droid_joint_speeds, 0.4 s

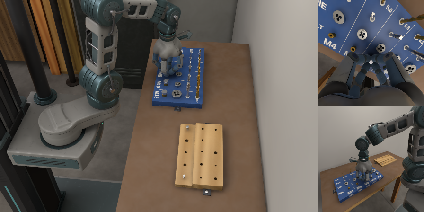R joints -35 -14 2 121 -1 56 148, 396 326 47, 0 1 -100, -16 -99 0, 9, tips 0 -14 157, 14 0 157, 0 14 157, -14 0 157. Torso joints 546. Base. Camera 510 -789 980, -9 70 -71, 99 12 -2

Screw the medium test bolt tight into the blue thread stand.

[-0.05, 0.06, 0.00, -0.01, 0.02, 0.01, 0.31, 0.90, 0.000, -0.033, 0.011, 0.044, 0.000, 0.018, 0.000, 0.046, 0.019, -0.041, 0.000, 0.017, 0.000, 0.000, 0.000, 0.000]
